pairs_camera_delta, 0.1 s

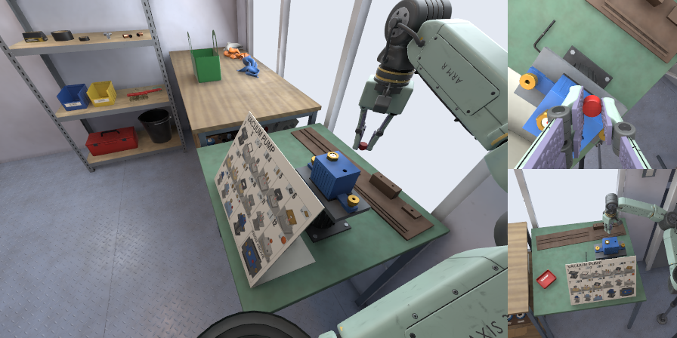R 277 -69 522, 0 74 67, 86 35 -39, 18. Base. Head 0 42. Camera 585, 0 -74 -67

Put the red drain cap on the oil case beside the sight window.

position x=-27 y=+15 z=-23 rotation rx=-0.6 ry=-13.6 rz=-11.6 grip=-17 | base forward=+0 left=+0 turn_left=+0.0
